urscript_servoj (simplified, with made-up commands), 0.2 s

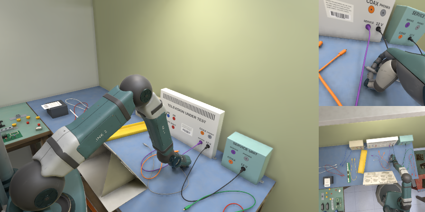R joints -20 54 106 -24 39, 617 238 -3, 8 43 -90, 98 -18 0, 5, tips 17 32 106, 18 62 108, 6 43 74. Torso joints 623. Base. Camera 157 -439 720, 39 81 -43, 91 -41 5
servoj([-0.3494, 0.9379, 1.8492, -0.4158, 0.6824])
rq_move(241)
set_thumb([0.017, 0.032, 0.106])
set_index([0.018, 0.062, 0.108])
set_middle([0.006, 0.043, 0.074])
set_torso([0.623])
set_base([0.000, 0.000, 0.0000])

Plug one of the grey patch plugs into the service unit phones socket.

servoj([-0.3521, 0.9357, 1.8557, -0.4198, 0.6843])
rq_move(249)
set_thumb([0.017, 0.033, 0.106])
set_index([0.018, 0.057, 0.108])
set_base([0.000, 0.000, 0.0004])
